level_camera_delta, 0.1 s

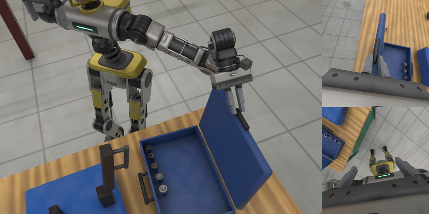R -395 519 809, 0 100 0, -91 0 40, 110. L 188 687 544, 20 75 -64, -96 4 -26, 16. Camera 1002, -5 77 63, 100 6 0

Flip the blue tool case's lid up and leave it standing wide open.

R500500500 L511502503499499504499
